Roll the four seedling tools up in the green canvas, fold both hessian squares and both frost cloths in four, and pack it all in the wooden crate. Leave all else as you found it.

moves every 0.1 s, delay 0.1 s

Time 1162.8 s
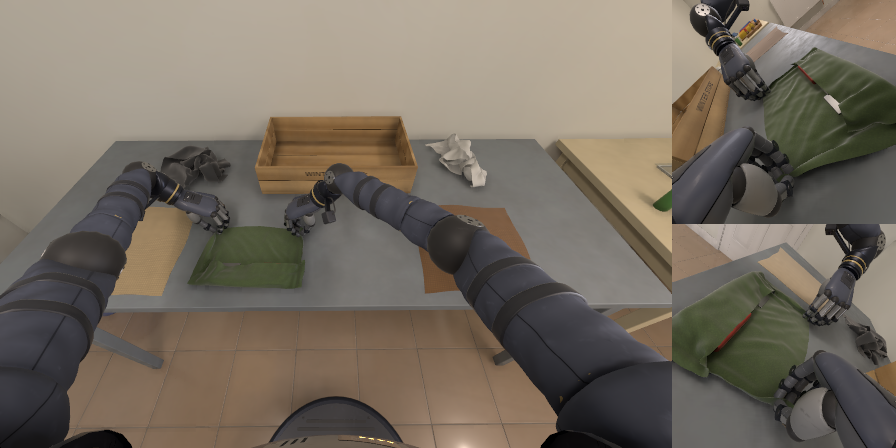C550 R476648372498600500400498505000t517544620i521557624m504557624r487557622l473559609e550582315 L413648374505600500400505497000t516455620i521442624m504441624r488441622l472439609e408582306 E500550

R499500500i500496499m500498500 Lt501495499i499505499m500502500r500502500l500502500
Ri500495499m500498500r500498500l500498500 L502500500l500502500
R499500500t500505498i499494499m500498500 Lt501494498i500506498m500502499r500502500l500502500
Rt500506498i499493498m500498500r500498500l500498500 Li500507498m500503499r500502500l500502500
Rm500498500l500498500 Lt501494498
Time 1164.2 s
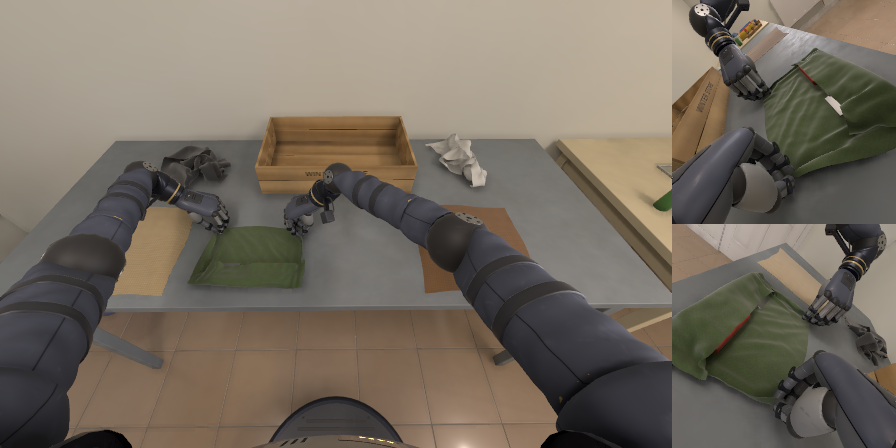C550 R475648372498600500400498505000t516545622i521556625m504553623r487551622l473554609e550582315 L414648374505600500400505497000t516455622i521442625m504445624r488447622l472445609e406584303 E500550

R499486495505500500500e520492504 L500487494505500500500t501490496
R500481491507500500500 L501481491507500500500
R500477488508500500500 L501477489509499500500
R500475486509500500500 L500475486510499500500i499510497
R500476484510500499500 L500476484510500499500e473504467
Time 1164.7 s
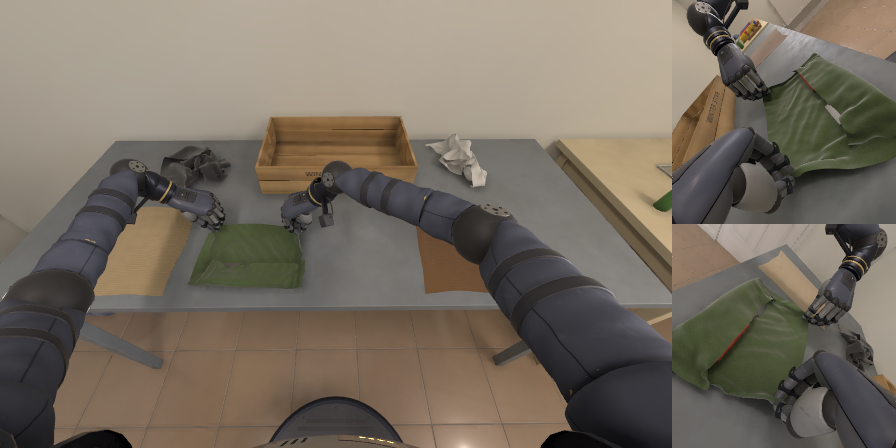C550 R475640369499599511400498504000t516545621i521556625m504553623r487551622l473554609e561578317 L414640371504599511400505497000t516455622i521442625m504445624r488448622l472445609e396590291 E500550

R500479482510500499500 L500479482510500499500r500501500l500501500
R499482481509500500500 L500482481509500500500
R499485481508500500500 L501485482508500500500m500502499
R500489484506500500500 L501489485506500500500
R501493489504500500500 L500493489504500500500
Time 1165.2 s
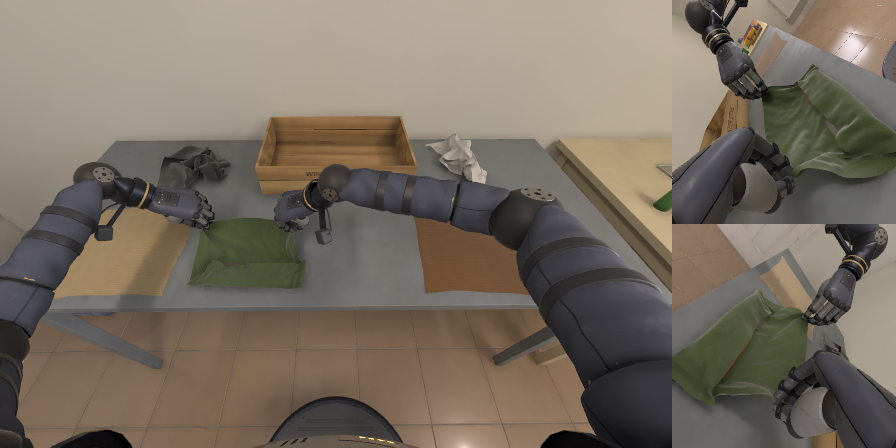C550 R475629360500596529400498504000t516545621i521556625m504553623r487551622l473554609e572571318 L414629362504596529400505497000t516456622i521442626m504445624r488448622l472446609e383591274 E500550

R500496495e504496500 L500496494502500499500
R500499499e500496501
hold
hold
L500500500
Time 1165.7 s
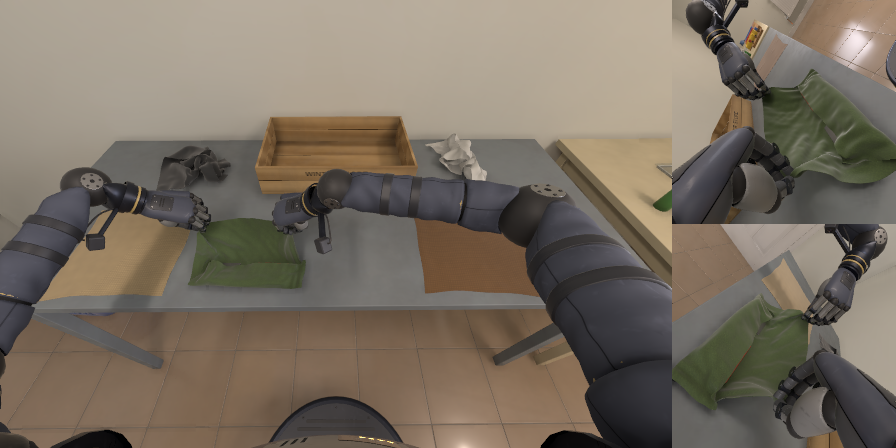C550 R475627357500595533400498504000t516545621i521556625m504553623r487551622l473554609e574570318 L414627359504595532400506497000t516456622i521442626m504446624r488449622l472446609e380591269 E500550

hold
R500500499
R500498494502500500500 L500497495502500500500
R501495487504500500500 L500494487504500500500
R501493480507500499500 L499493479506499500500
R500493474509500499500 L499493474508499500500
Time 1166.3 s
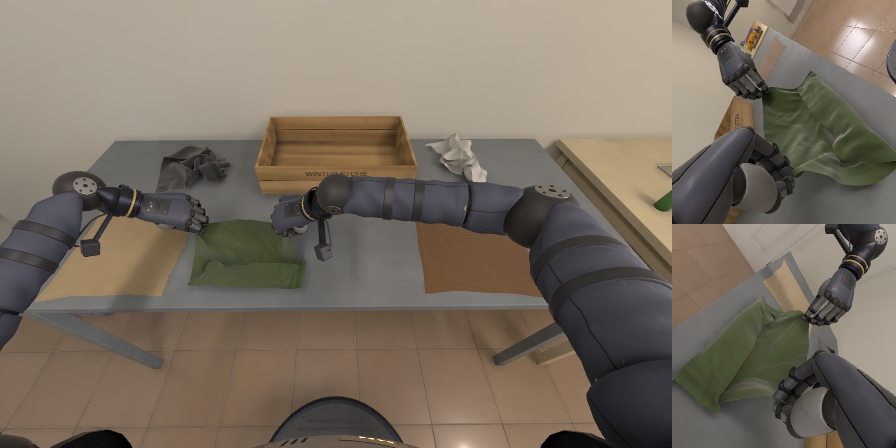C550 R475625353500593537400498504000t516545621i521556625m504553623r487551622l473554609e576570318 L414625355504593536400506497000t516456622i521442626m504446624r488449622l472446609e378590265 E500550

R500496472509500500500 L499496472509500501500
R501498473509500500500 L499499473509500500500
R501503473509500499500 L499503473509500500500
R501509473509500499500 L500508473509500500500
R500513474508500500500e499519493 L500514474509500500500
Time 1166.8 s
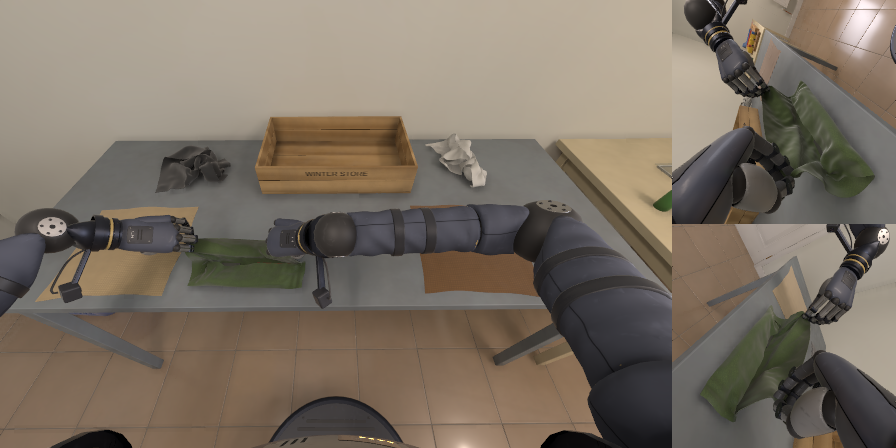C550 R476625337501584554400498504000t516545621i521556625m504553623r487551622l473554609e579578314 L413625339503584554400505497000t516456622i521442626m504446624r488449622l472446609e370584239 E500550

R501516476508501500500e498520492 L499518476508499500500
R501519479508501499500 L499519479508499500500
R500520482508500499500 L499519482508500500500
R500520485508500499500 L499520485507500501500
R501520487507500499500 L499521487506499501500e513512478
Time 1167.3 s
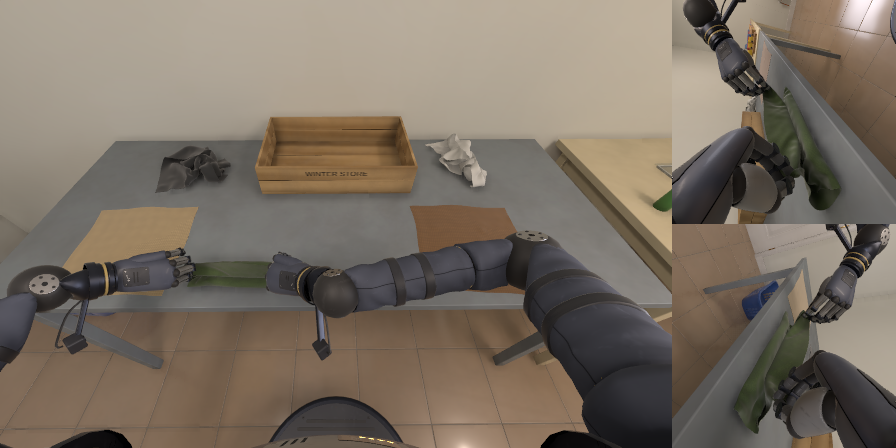C550 R476635327502575566400498504000t516545621i521556625m504553623r487551622l473554609e578590309 L413635329502575566400505497000t516456622i521442626m504446624r488449622l472446609e377592222 E500550

R501520490506500500500 L500520490506499500500
R500519494506500500500 L500519493505500500500
R500517496505500500500 L500516496504500500500
R500513498503500500500 L500514498503500500500
R500510499502500500500 L500510499502500500500
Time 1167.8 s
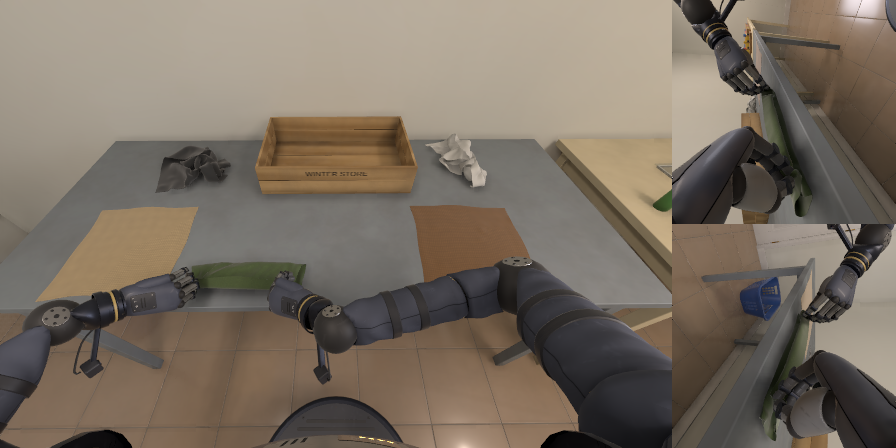C550 R476644324502568573400498504000t516545621i521556625m504553623r487551622l473554609e577597304 L412644326502569573400506497000t516456622i521442626m504446624r488449622l472446609e382597216 E500550

R500507499502500500500 L500506500502500501500
L500504500
R500501500
hold
hold
R501502499 L500501499
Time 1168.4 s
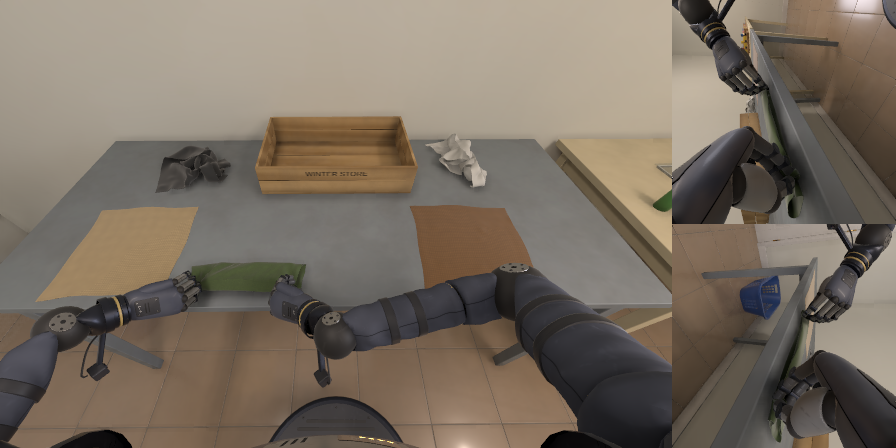C550 R476646324502567574400498504000t516545621i521556625m504553623r487551622l473554609e577600303 L412646326501567574400505497000t516456622i521442626m504446624r488449622l472446609e385600215 E500550

R501503499 L500503499t501490496m501502499
R501502499t500504499i500494498m500500501r500501500l499501500 L500503499t500494498i500508498m501501500r500499500l500499500
R501501499t499495501i500500499m500505501r500507500l499506500 L500500499t500504501i500501499m500497501r500493500l500494500
R502500499t499488503i500504501m500508502r501508499l501506499 L499499499t499511502i500497500m500494501r500492499l501492500
R502499499t499488503i500505501m500507501r500508500l501506500 L498500499t499511502r500493500l500493500
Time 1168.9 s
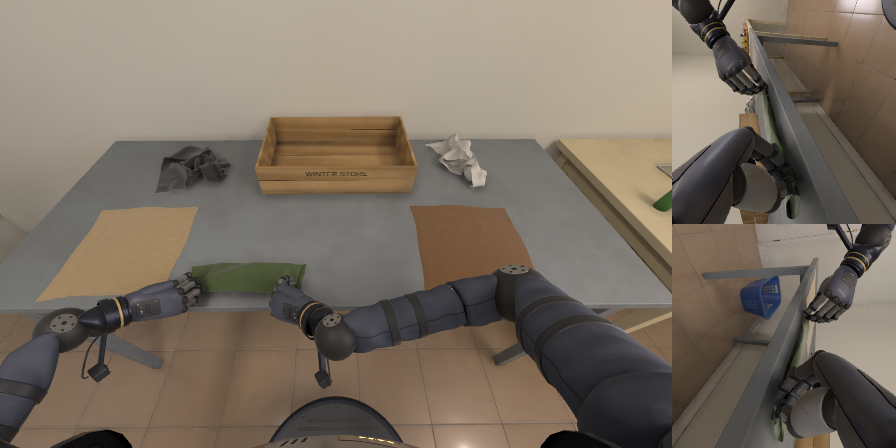C550 R476647323502567574400498504000t516544622i521556625m504554624r487554622l472556609e577600302 L412647325501567574400505497000t516457622i521443626m504445625r488446622l472444609e385600214 E500550

R502499499t499488502i500507501m500507501r500508500l500508500 L497500498t499512501i500493500m500493500r500492500l500492500
R503499497t500495500i500503500m500503500r500504500l499506500 L497499497t500505501i500497500m500497500r500496500l500496500
R503496491499500500500t500495500i500505500m500505500r500505500l499507500e502498501 L497495491t500506500i500495500m500495500r500494500l500494500
R503491485t500498500i500502500m500503500r500502500l500503500e502497502 L496491485499500499500t500503500
R503487483498500500500t500497500i500504500m500504500r500504500l500503500 L497488484497500499500t500503500i500496500m500496500r500496500l500496500
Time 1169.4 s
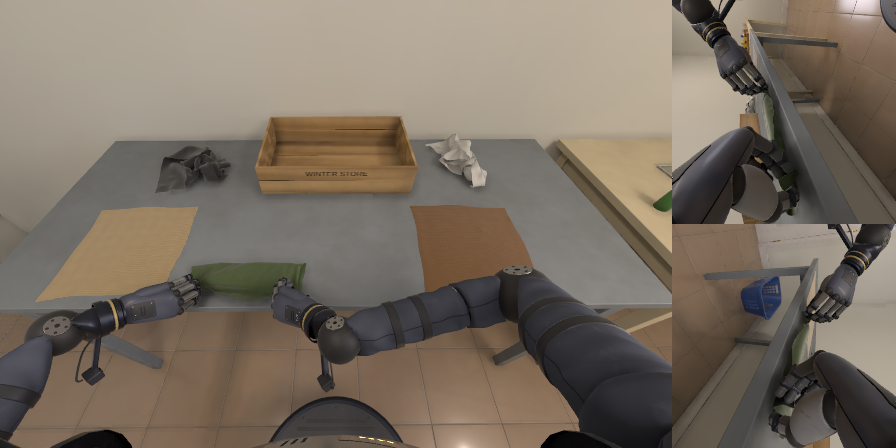C550 R478646321502567574400498504019t515529624i521564626m504564625r487564621l472567609e578600302 L411646323501567574400505497019t515471625i521436625m504436625r488436621l472434609e385599212 E500550

R503486485496500500500i500502500m500502500r500502500 L498485486496500500500m500498500
R502485491495502500500 L499484491495498500500
R500484496494505501500 L500484496494495499500
R499482498493509502500 L501483498493491498500e489482499
R499482498491512502500 L501482499491489498500
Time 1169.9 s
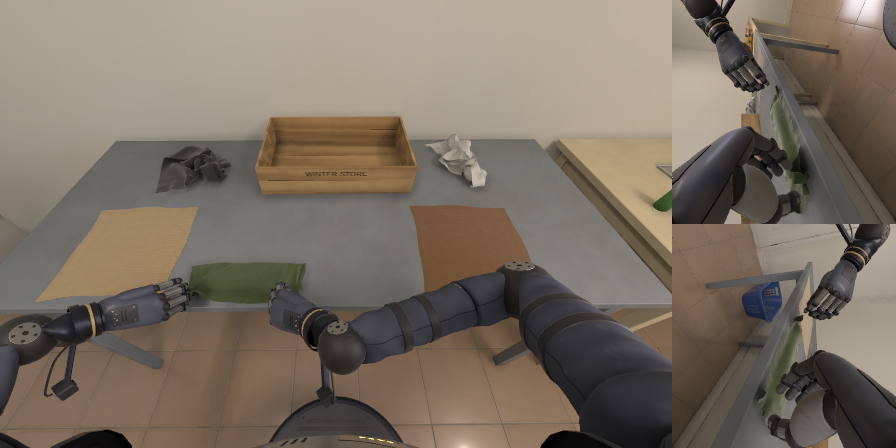C550 R479638315505574567401497510025t515527624i521567626m504567625r487568622l472570609e577599303 L409637316499574567401506491026t515473625i521433626m504433625r488432621l472430609e381590207 E500550

R499483498490513502500 L501483499491488498500
R499483500491513503500 L501484500491487497500
R499484501491513503500 L501484500491487497500
R499485501491513503500 L501484501491487497500
R499486501492513502500 L501486501491488497500e496497506
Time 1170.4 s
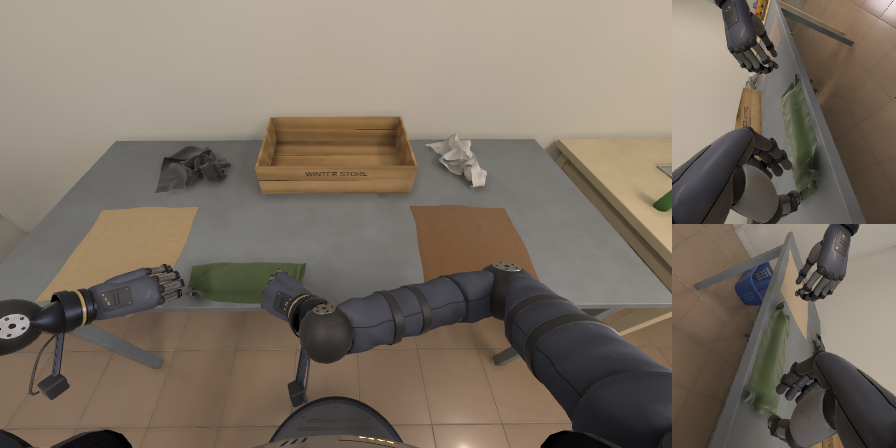C550 R479629314515585550406496535025t515527624i521567626m504567625r487568622l472570609e570601303 L409629316488585552406507467026t515473625i521432626m504433625r488432621l472430609e375581209 E500550

R499488501493511502500 L501488501493489498500e501506506
R500491501494509502500 L500491501495491499500e501506504
R500493500496506501500 L500494501496494499500
R500496500498503500500 L501496500497497499500
hold
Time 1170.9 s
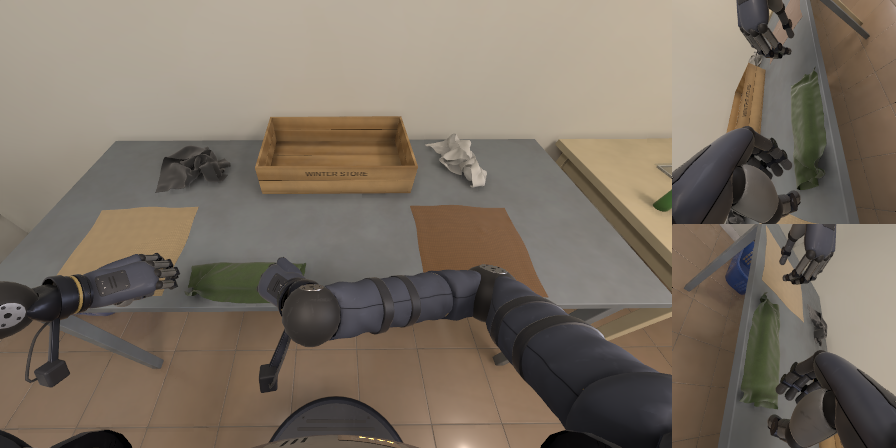C550 R479624314520591538413498550025t515527624i521567626m504567625r487568622l472570609e565602303 L409624316483590540413505451026t515473625i521432626m504433625r488432621l472430609e375583211 E500550

hold
hold
B499500503
B497500510
B494500521
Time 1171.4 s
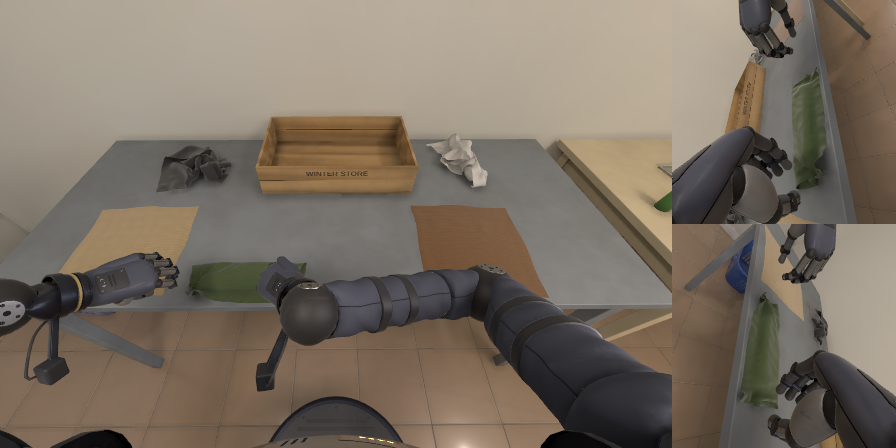C550 R479623314520591537414498551025t515527624i521567626m504567625r487568622l472570609e565602303 L410623315483591539413505451026t515473625i521432626m504433625r488432621l472430609e375582212 E500550

B491500533
R499499498 L499500498 B488500543
B486499552
R499500499 B484499560
L500499499 B482499565
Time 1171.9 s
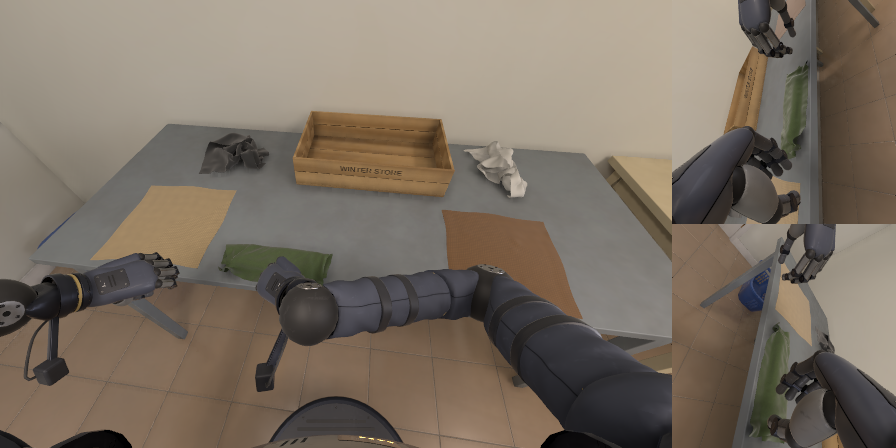C550 R478623314520591537414498551025t515527624i521567626m504567625r487568622l472570609e567602303 L409624315483591539413505451026t515473625i521432626m504433625r488432621l472430609e375582215 E500550

B480499570
L500500499 B479499575
B479498577
B478498578
B478498575
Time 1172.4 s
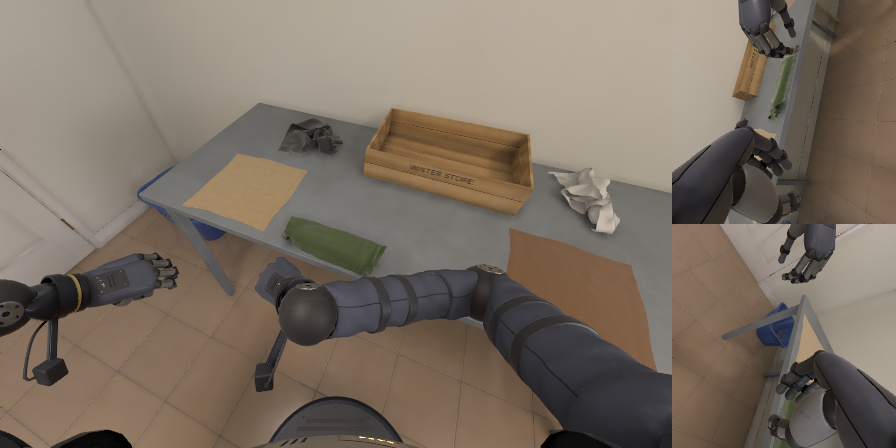C550 R478623313520591537414498551025t515527624i521567626m504567625r487568622l472570609e565602303 L409624315484591539413505451026t515473625i521432626m504433625r488432621l472430609e375582211 E500550

B480498572
B481499567
B483499561
B485499555
B487499547
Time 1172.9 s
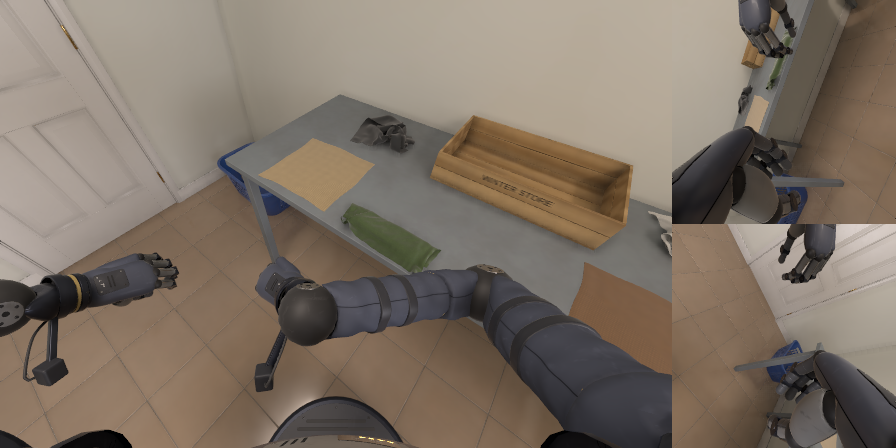C550 R478623314520591537414498551025t515527624i521567626m504567625r487568622l472570609e565602304 L409624315484591539413505451026t515473625i521432626m504433625r488432621l472430609e375582211 E500550

B489499536
R501500501 L501499501 B493499525
B496500515
R502500502 L502500502 B500500505
B509500501
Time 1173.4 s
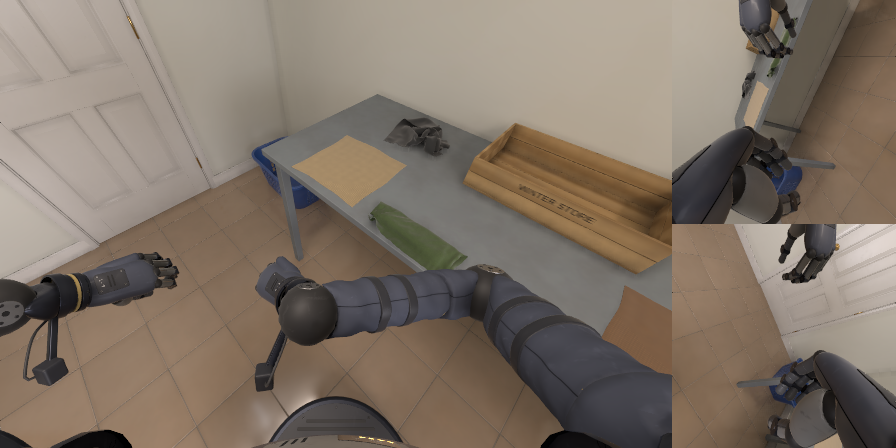C550 R478623314520591537414498551025t515527624i521567626m504567625r487568622l472570609e565602304 L410623316484591539413505451026t515473625i521432626m504433625r488432621l472430609e375582212 E500550

B521500500
B534500501
B545500502
B553500503
L500501502 B558500503
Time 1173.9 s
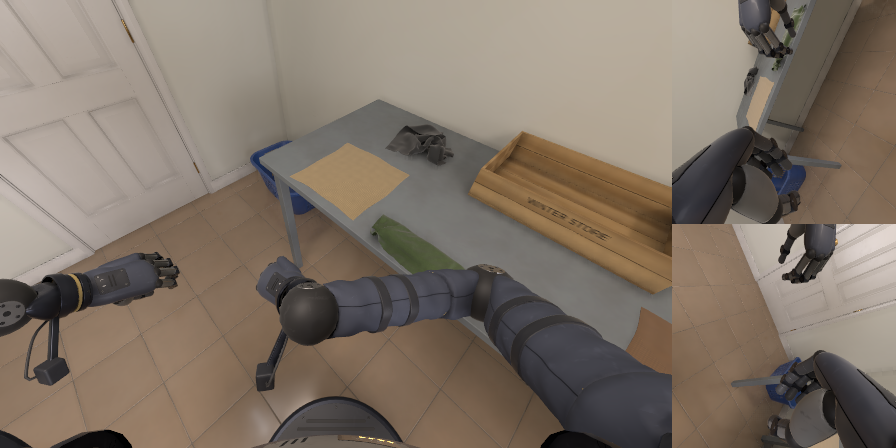C550 R479623314520591537414498551025t515527624i521567626m504567625r487568622l472570609e565602304 L410623316483591539413505451026t515473625i521432626m504433625r488432621l472430609e375582211 E500550

B561500503
B561500502
B557500502
B551500502
B542500502
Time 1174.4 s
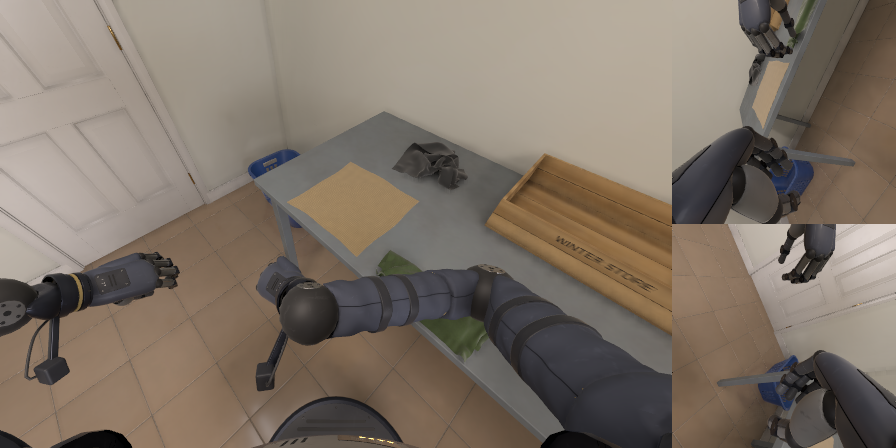C550 R479623313520591537414499551025t515527624i521567626m504567625r487568622l472570609e565602303 L410624315483591538413505451026t515473625i521432626m504433625r488432621l472430609e375582211 E500550

B531500501
B519500500
R500499497
hold
hold
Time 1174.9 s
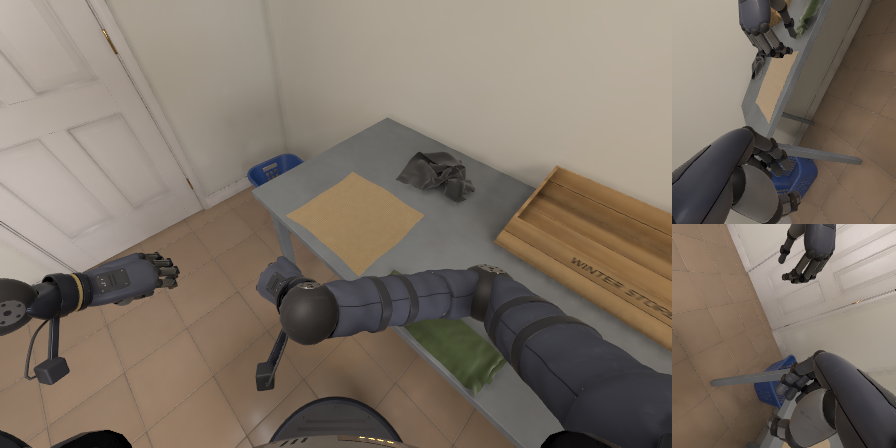C550 R479623314520591537414498551025t515527624i521567626m504567625r487568622l472570609e565602303 L410624316483591538413505451026t515473625i521432626m504433625r488432621l472430609e375582211 E500550

hold
hold
hold
hold
hold
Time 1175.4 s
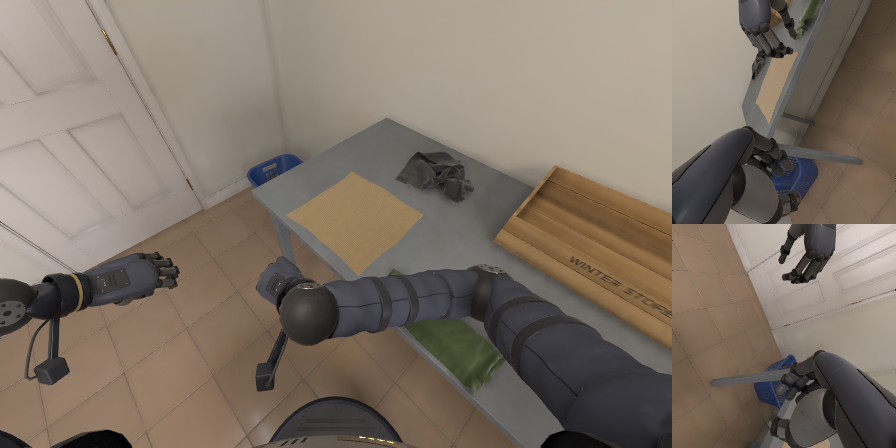C550 R478623314520591537414498551025t515527624i521567626m504567625r487568622l472570609e565602303 L410624315483591539413505451026t515473625i521432626m504433625r488432621l472430609e375582211 E500550

R503500502499504501500t500499500i500501500m500501500r500501500l500501500 L502500508499500499500t500501500m500499500
R505500506498508501500t500498500i500502500m500502500r500502500l500502500 L505500517499500498500t500502500i500498500m500498500r500499500l500498500
R508500510496512501500 L509500526498500497500
R510500512496515502500t500497500i500502500m500502500r500502500l500502500 L511500530497499497500t500503500i500498500m500498500r500498500l500498500
R511501511496515503500l500502500 L512500530497499497500r500498500
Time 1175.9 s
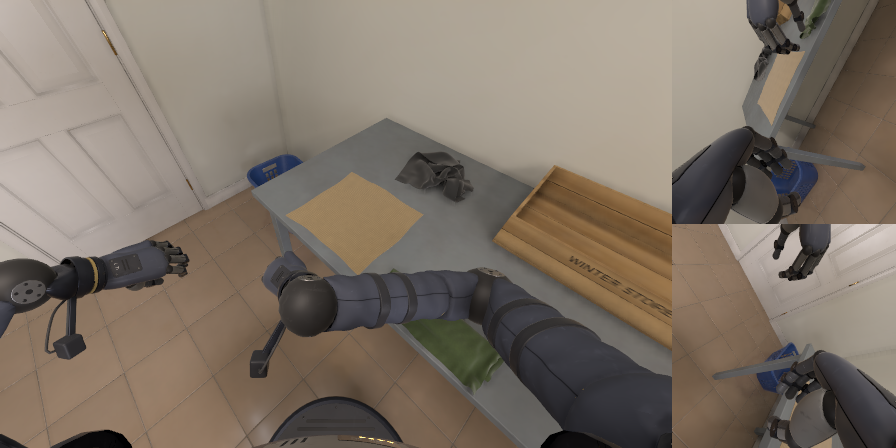C550 R482623317524593529424499565029t515525624i521569626m504569625r487570622l473572609e565604302 L413624326487593535414507450030t515475624i521431626m504431625r487431621l472428609e369577226 E500550

R511501510496514502500t500499500l500501500 L514500528498498497500t500501500r500499500
R511501510497513502500t500498500i500502500m500502500r500502500l500502500 L513499525498497497500t500502500i500498500m500498500r500498500l500498500e495489535
R510501508497511502500 L511500522497497497500e504515525
R509501507497510502500 L512500520497498497500e510530521
R510501509498512502500t501498500i500502500m500502500r500502500l500502500 L515500523497498497500t501502500i500498500m500498500r500498500l500498500e514534525
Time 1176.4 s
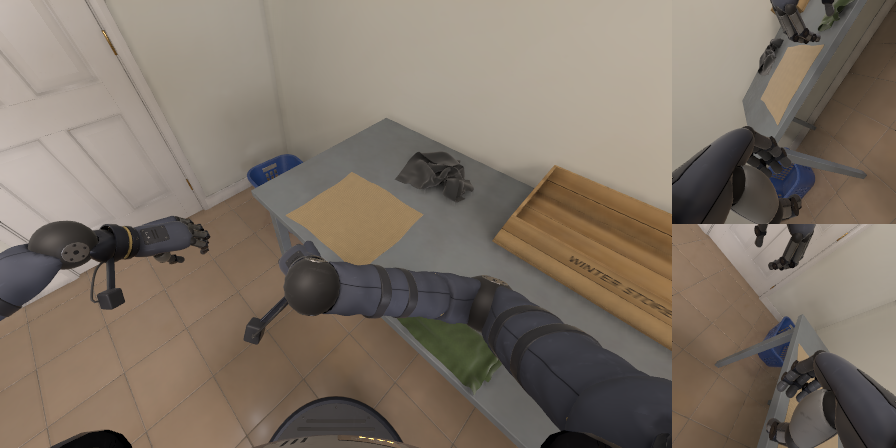C550 R487624321525595517440501580034t514522624i521571626m504572626r487572622l473574609e565605300 L419624338490595530416508446035t514478624i521428626m504428625r487428622l472426609e366574241 E500550

R513501511497514503500m500501500 L518501528497496498500m500499500e519536532
R516502513496515504500t500498500i500502500m500502500r500502500l500502500 L522501532496495498500t500502500i500498500m500498500r500498500l500498500
R517503513497516504500t500498500 L524501533495495497500t500502500
R517503513497516504500t500497500i500502500m500503500r500503500l500503500 L524501533495494497500t500503500i500498500m500497500r500497500l500497500
R517504512497516505500r500502500l500502500 L525502533495494498500i500498500m500498500r500498500
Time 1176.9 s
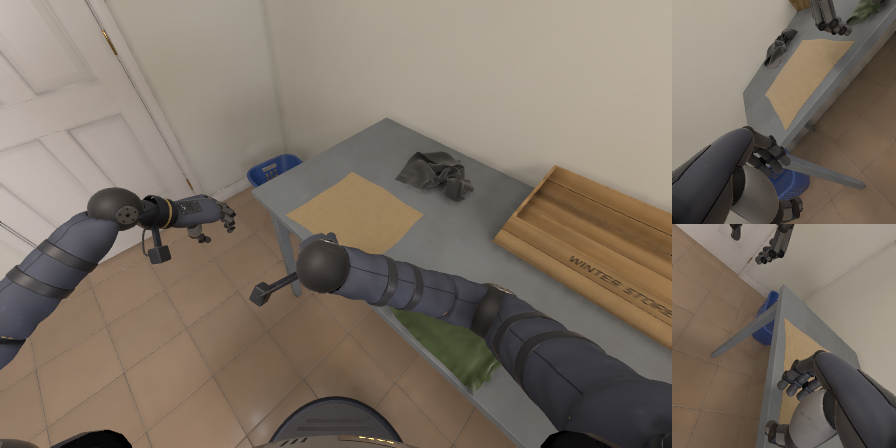C550 R495625327521598505464503593039t515520624i521574626m504574626r487574622l473576609e568608298 L430625354493598521421507439040t515480624i521426626m504426625r487425622l472424609e377592260 E500550

R518504512497516505500t500497500i500503500m500503500r500503500l500503500 L527502533495493499500t500503500i500497500m500497500r500497500l500497500
R519504513498516505500e510502495 L528503533494493499500
R520507513498516505500t500497500i500503500m500502500r500503500l500503500 L529506533494491499500t500503500i500497500m500497500r500497500l500497500
R520510513498516505500 L532510531494489499500
R520513512498515505500t500497500i500503500m500503500r500503500l500502500 L535514528494487499500t500503500i500497500m500498500r500497500l501497500
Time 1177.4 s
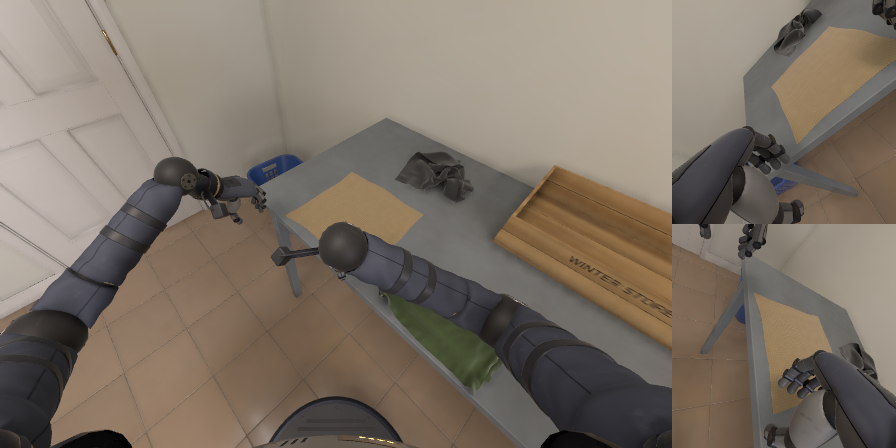C550 R505629334511599494494506600047t515516624i521578626m504578626r487579622l473581609e572610294 L446628372493599507432501427048t515484624i521422626m504422625r487421622l472419609e395599282 E500550

R519516511499515505500 L536517526494485499500
R518516510499514505500t500498500i500502500m500502500r500502500l500502500 L534518523494485499500t500502500i500498500m500498500r500498500l500498500
R517515509499512504500 L530517519495487499500
R513512507500510503500t500498500i500502500m500501500r500501500l500502500 L525514515496489499500t500502500i500499500m500498500r500499500l500499500
R510509504500508502500i500501500 L518511511497491500500i500499500r500499500
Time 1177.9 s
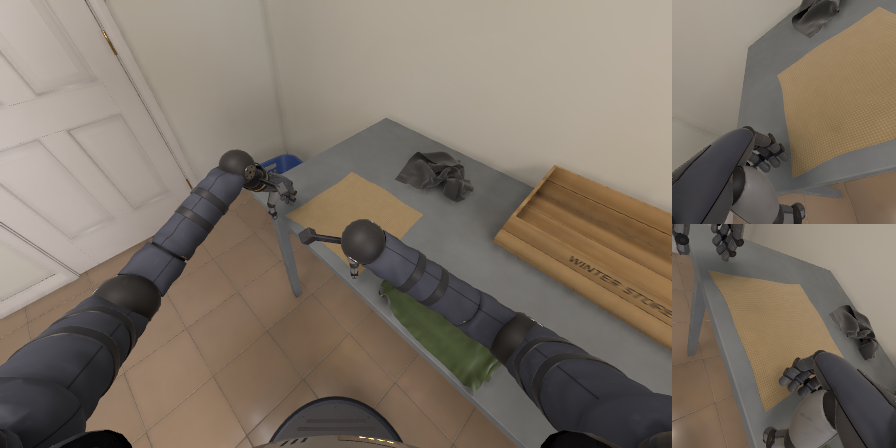C550 R514637340500600490519510598053t515513624i521581626m504581626r487582622l473584609e577614287 L464637385495600493452492412053t515487624i521419626m504419625r487418622l472416609e416601297 E500550

R506505503500505502500 L511507507498494500500
R502502501
L501500500
hold
hold
